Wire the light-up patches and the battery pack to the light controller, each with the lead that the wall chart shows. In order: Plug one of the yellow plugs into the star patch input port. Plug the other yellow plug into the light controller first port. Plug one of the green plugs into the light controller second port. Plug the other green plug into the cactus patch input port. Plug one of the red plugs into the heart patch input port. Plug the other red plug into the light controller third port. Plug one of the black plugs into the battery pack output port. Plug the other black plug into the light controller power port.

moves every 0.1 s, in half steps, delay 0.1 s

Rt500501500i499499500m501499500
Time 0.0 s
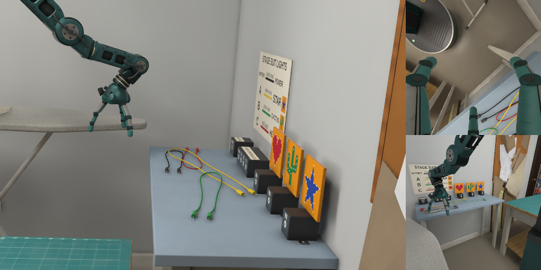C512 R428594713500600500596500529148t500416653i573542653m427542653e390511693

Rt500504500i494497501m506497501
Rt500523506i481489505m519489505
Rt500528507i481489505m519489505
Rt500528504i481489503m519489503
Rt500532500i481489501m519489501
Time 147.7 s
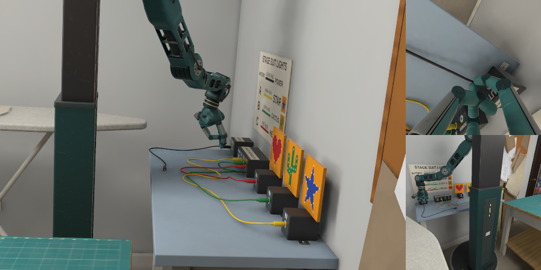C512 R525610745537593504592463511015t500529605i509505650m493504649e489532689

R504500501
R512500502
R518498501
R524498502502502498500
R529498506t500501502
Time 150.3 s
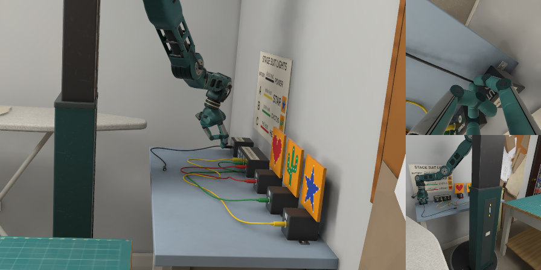C512 R526610746538593504592462510014t500529604i509505650m493504648e489532690

Ri508504499m492504499
R500498500t500500498i508505501m489506502
Ri504502503m495503504
Ri501500503m499501503
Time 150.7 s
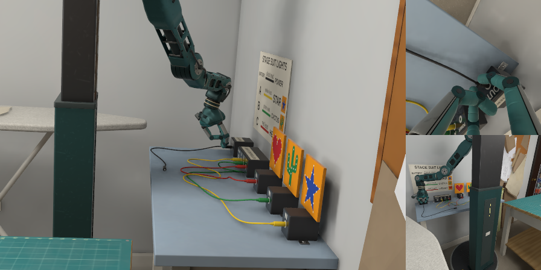C512 R526610746537593504592462510028t500529606i517510649m484509647e489532690

Ri498499503m502499503
hold
Rt500500501m501500502
Rt500500502
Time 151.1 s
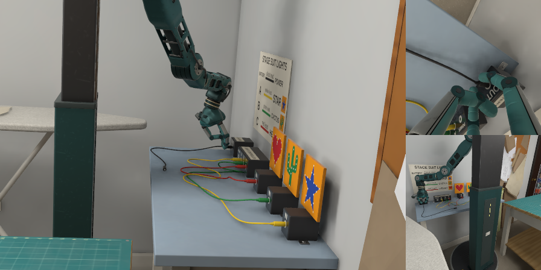C512 R526610746537593504592462510030t500529604i518510652m483510652e489532690

Rt500500502
hold
R500498500t500500501
R498488500500500502500
R493478497499502504500
R481468484499510506500
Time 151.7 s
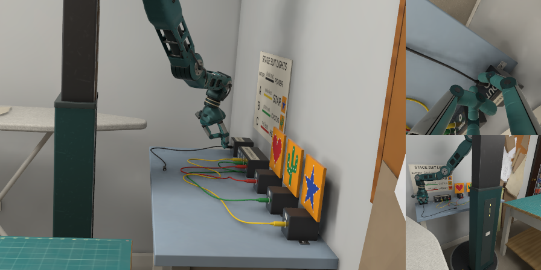C512 R525608746536593504593463510029t500530607i517510652m483510653e489532689

R469464468499522506500
R455474449499536504500
R445486433500546502500
R439494424500554500500
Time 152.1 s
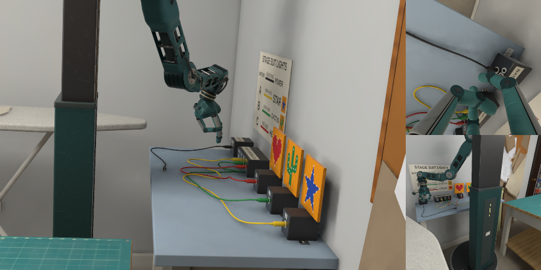C512 R518602737533594497594467491029t500529607i517510652m483510653e484539682

R438498419500558500500
R438502419498558500500
R438502417498558500500
R440500418498558498500
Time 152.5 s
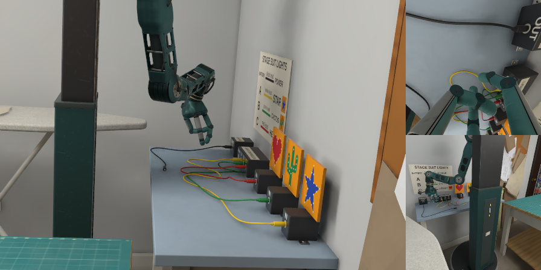C512 R505602720529594483582466454029t500530607i517510652m483510653e474548665

R440500418498558498500
R440500418498558500500
R440500418498558500500
R444500420500556500500
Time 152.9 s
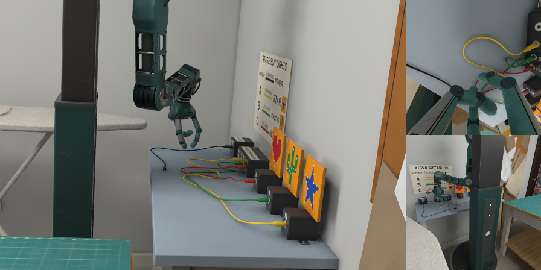C512 R491602701520594472555465424029t500530607i517510652m483510653e464552647

R447502425500552500500
R454504432498546500500
R460506442498540500500
R470512456498532500500
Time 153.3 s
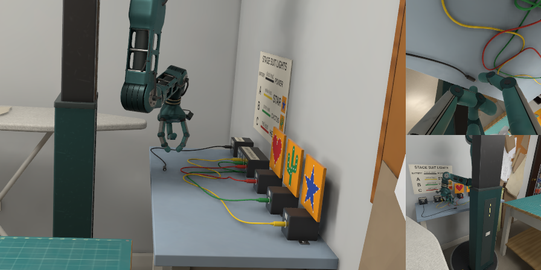C512 R480602686509594466524465409029t500529607i517510652m483510653e457551630

R478518467498524500500
R486520479500514500500
R494518489500506500500
R497512495
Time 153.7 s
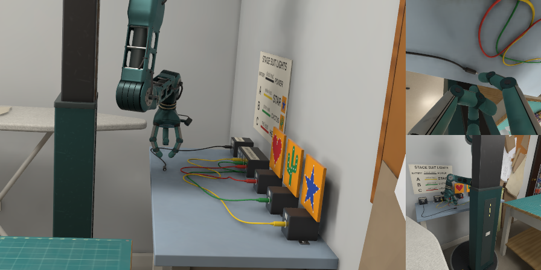C512 R476606679504593465509464407029t500530607i517510652m483510653e455549621

hold
hold
hold
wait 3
R501506504
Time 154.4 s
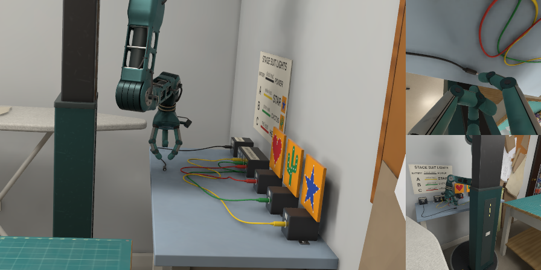C512 R476607679504593464509464407029t500530607i517510652m483510653e455549620

R501514506
R501524508
R500530510
R501530506
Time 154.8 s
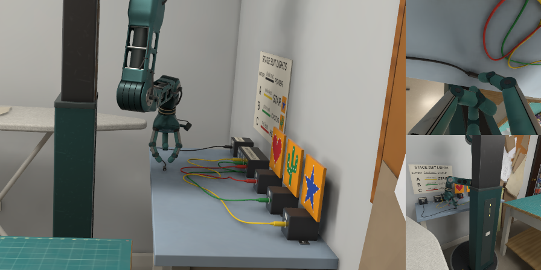C512 R476610680504593464509464407029t500529607i517510652m483510653e456549621

R502524502
R500516500
R500510500
R500506500
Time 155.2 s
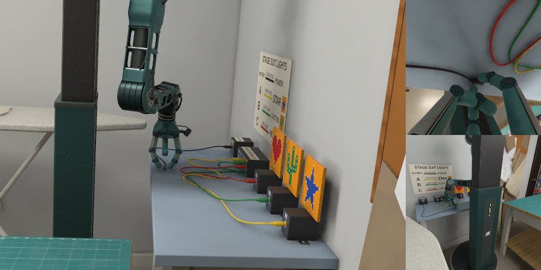C512 R476615681504593464509464407029t500530607i517510652m483510653e456550622

hold
hold
hold
Ri487493495m513492495
Ri484491491m516491491
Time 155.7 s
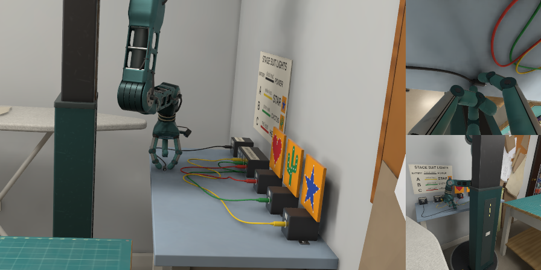C512 R476616681504593464509464407029t500529607i517510652m483510653e456550622

Ri484491490m516491490
Ri485491489m516491489
hold
hold
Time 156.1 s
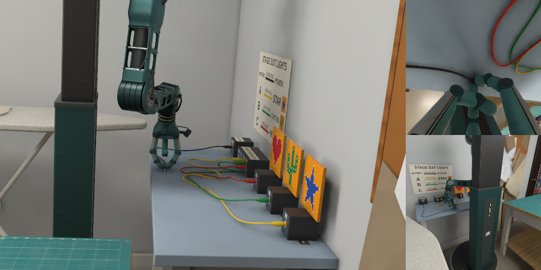C512 R476615681504593464509464407019t500530607i511506650m490506650e456550622

Rt500500498
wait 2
R500490500
R502478502
R509468508500490500500
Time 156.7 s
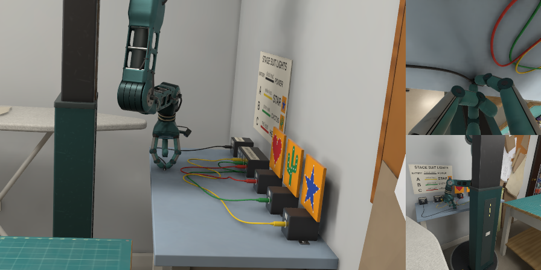C512 R476615681504593464509464407019t500530605i511506650m490506650e456550622

R517462515500480500500
R532468526500466500500
R542482536498452502500
R549492542498444500500
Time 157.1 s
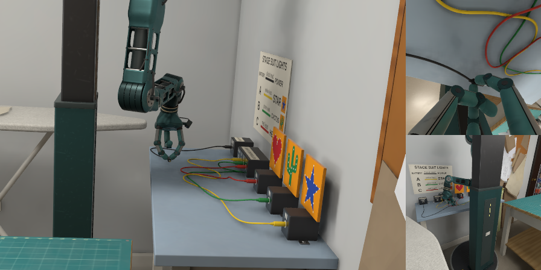C512 R480608684509594466522465409019t500529605i511506650m490506650e456550626

R553496544500442500500
R555496545500440500500
R555496543500438500500
R555498543500438500500
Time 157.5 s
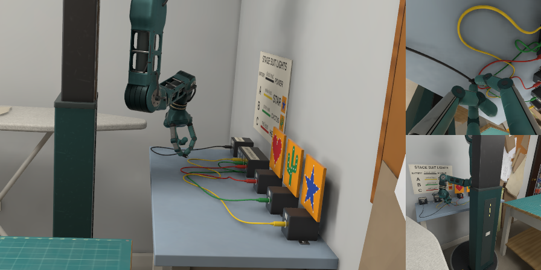C512 R491606694522593472558464427019t500530605i511506650m490506650e460552638

R557498543500440500500
R557498541500440500500
R557498541500440500500
R554498538500442500500
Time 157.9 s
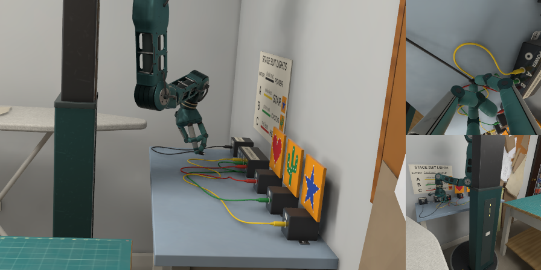C512 R504606703532593485584464460019t500530605i511506650m490506650e466552649

R552498536500448500500
R551500532500454500500
R548504527500462500500
R545508519500474500500
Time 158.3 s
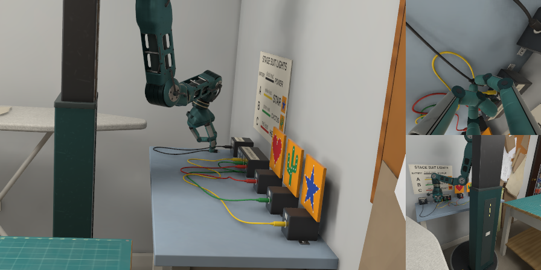C512 R515606712535594498593465496019t500529605i511506650m490506650e473550658

R540510514500482498500
R531510508500490498500
R520506504
R510502502
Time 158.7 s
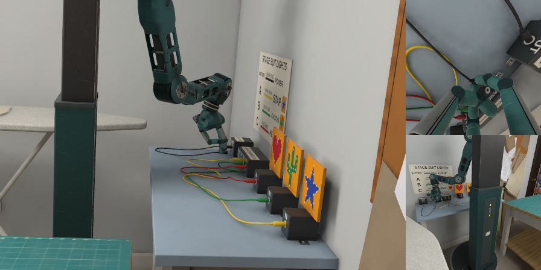C512 R524608715536593504593464510019t500530605i511506650m490506650e479548663

hold
hold
hold
hold
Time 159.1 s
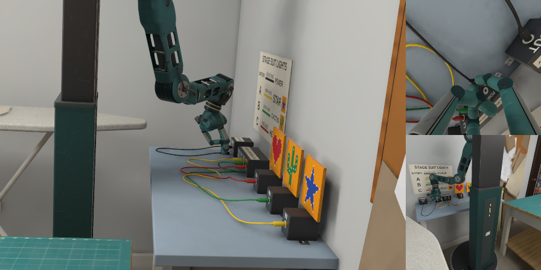C512 R525608715536593504593464510019t500529605i511506650m490506650e479547663

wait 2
R503502496500498500500
R504504491
R507504483500498500500
R510504478500496500500
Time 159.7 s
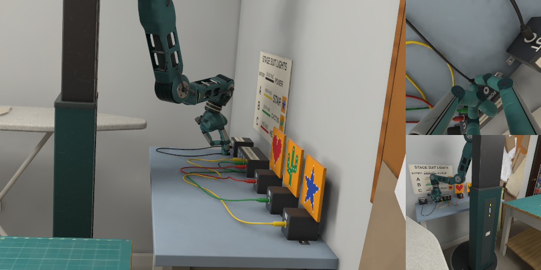C512 R526609714536593504593464511019t500530605i511506650m490506650e479548663

R512504478
R513504482500498500500
R512502490
R511500496
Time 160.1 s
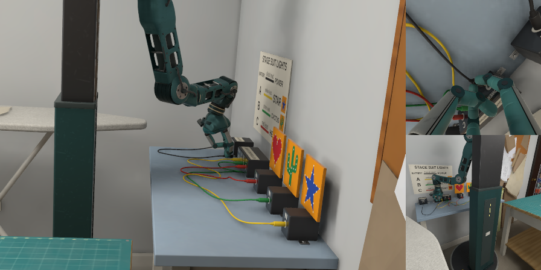C512 R528610710536593505592464513019t500529605i511506650m490506650e479548661

R510500500
R506500501
R502500500
hold
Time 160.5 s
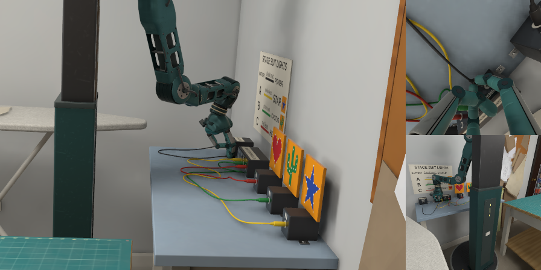C512 R530610710536593505592464513019t500530605i511506650m490506650e480548661

hold
hold
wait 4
R504498501
R508498501
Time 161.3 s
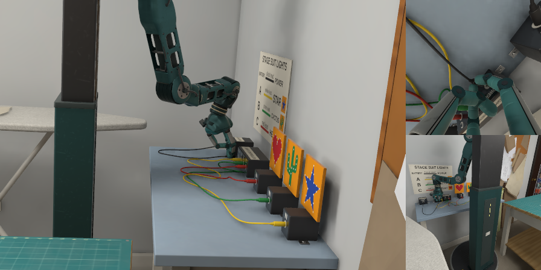C512 R530610710536593505592464513019t500529605i511506650m490506650e480548661

R512500502
R514500503
R516498503
R516498503
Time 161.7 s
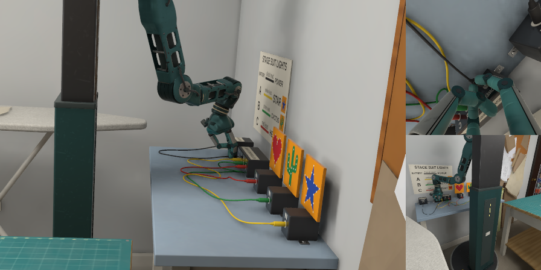C512 R531610710535594505593465513019t500530605i511506650m490506650e482547662

hold
R508498501500500498500
R502498500
hold
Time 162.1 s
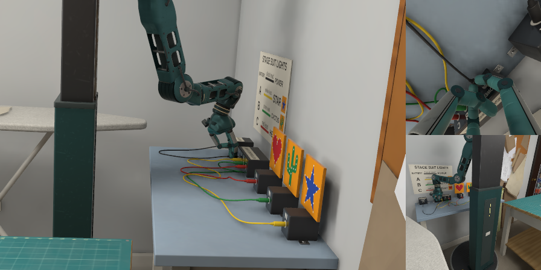C512 R532610710535594505593465513019t500529605i511506650m490506650e482547662

hold
R502498500
hold
R502500500
